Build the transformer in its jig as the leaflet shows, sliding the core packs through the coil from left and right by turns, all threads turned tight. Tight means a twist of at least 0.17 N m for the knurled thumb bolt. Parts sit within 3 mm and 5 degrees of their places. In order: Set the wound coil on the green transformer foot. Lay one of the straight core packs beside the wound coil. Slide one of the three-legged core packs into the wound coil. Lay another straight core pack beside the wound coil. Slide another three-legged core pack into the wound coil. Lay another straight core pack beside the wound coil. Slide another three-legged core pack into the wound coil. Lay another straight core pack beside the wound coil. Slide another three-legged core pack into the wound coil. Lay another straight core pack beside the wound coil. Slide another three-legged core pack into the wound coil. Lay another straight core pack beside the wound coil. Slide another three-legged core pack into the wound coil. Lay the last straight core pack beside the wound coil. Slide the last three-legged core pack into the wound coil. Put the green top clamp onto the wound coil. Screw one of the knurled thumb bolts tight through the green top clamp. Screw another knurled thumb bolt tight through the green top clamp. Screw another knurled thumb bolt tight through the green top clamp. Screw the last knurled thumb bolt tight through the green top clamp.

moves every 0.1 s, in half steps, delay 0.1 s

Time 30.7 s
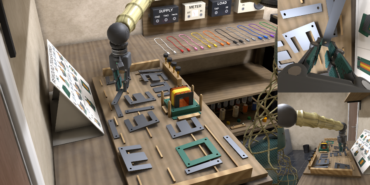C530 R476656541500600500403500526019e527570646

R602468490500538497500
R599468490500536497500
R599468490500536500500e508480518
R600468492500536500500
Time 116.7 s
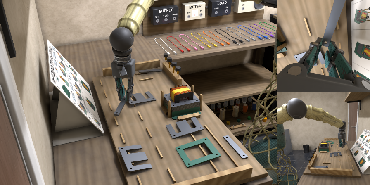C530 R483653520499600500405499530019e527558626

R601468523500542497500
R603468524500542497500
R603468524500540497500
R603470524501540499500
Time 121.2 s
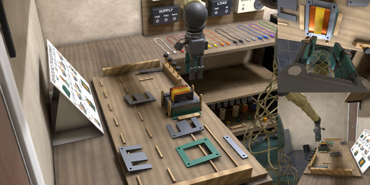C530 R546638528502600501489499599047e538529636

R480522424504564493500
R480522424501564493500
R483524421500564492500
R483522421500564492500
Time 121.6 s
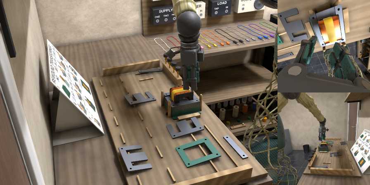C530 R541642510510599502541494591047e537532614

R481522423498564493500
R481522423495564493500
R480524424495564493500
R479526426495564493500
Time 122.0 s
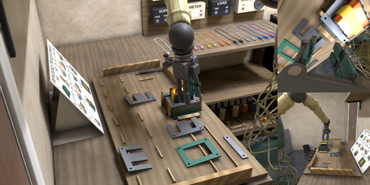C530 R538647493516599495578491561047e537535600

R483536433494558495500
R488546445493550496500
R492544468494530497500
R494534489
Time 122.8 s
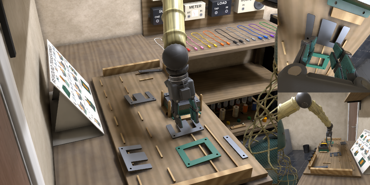C530 R534659479516597484596488525047e537541590

hold
hold
hold
R500500500
R499500501
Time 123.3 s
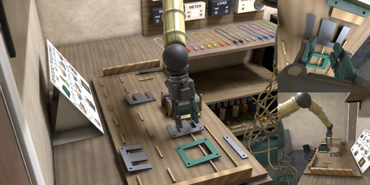C530 R534659479516597484596488525047e537541590

hold
hold
hold
R501514499501500499500
R501528499501502499500
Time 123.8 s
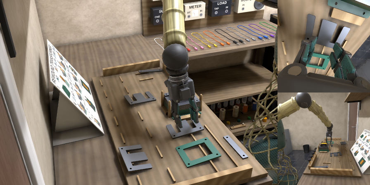C530 R533659479516597484596488525047e537542590

R500532500
R500528500
R501522501501500501500
R503518500
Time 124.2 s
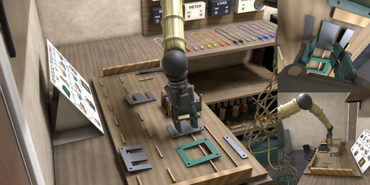C530 R534666479517597485596487524047e536545588

R501510499
hold
hold
R500500500500500500482
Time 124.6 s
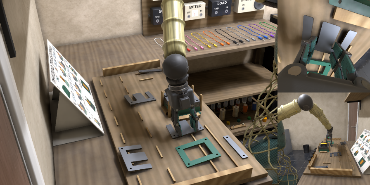C530 R534668479516598485596488524047e536546587

hold
hold
hold
hold
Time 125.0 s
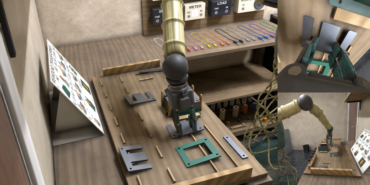C530 R534668479516598485596487524039e536546587

hold
hold
hold
R500484500
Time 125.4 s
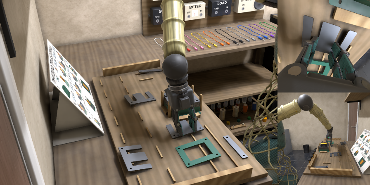C530 R534668479516598485596487524039e536546587

R503468503
R515454519502498507500
R528450537503494514500
R536458544503494517500
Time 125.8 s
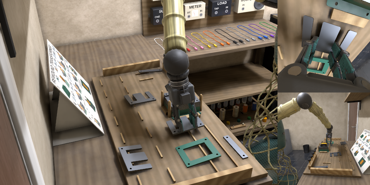C530 R535661482513598486596491525039e539536591

R534472543505496513500
R527484533505496510500
R518490522503498506500
R510494509
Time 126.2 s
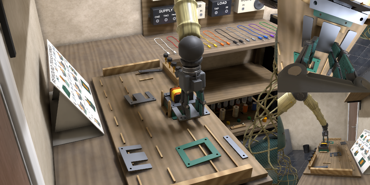C530 R541656489505599488596499528039e543527592

hold
hold
hold
R498498509
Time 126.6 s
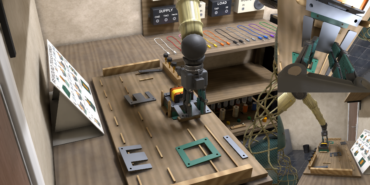C530 R543656491504599488596499528039e544525593

R494500519
R492500523
R495500523501498501500
R495500520
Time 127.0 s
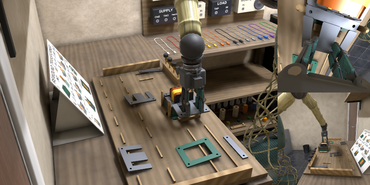C530 R541656494504599488596499528039e544525595

R495498517
R495498520
R494498521
R493498526
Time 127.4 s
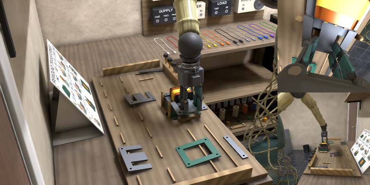C530 R540657498504599489596500529039e543524599

R493498529
R491498527
R492498523
R496498513
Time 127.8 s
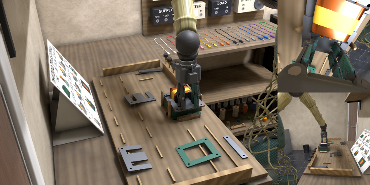C530 R539657504504599489596500529039e543523604

hold
hold
R500502500499500501510
R500502500499500501507
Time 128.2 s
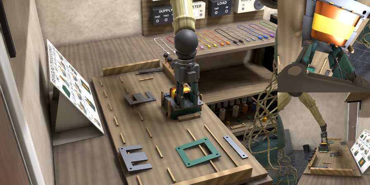C530 R538657506504599489596499529039e542523605

hold
R501502499
R501500499
R501490499
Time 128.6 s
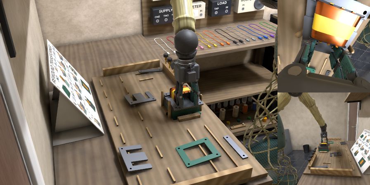C530 R538657506503599488596500528046e542523605

R503482494
R509484476507500501500
R512490457513500504500e516498439
R516502447516500506500
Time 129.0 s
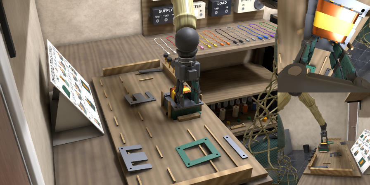C530 R539654504503599490596500528046e543522603

R515514451514500505500
R509544470509500502500
R502570491
R499552504
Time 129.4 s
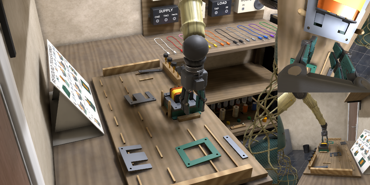C530 R542658494500600500596500529046e547524587

R498518511
R497498521
R494498530
R491500527
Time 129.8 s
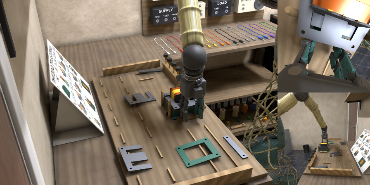C530 R541665497500600500596500529047e545527588

R492500520
R496498516
R496498513
R498500509
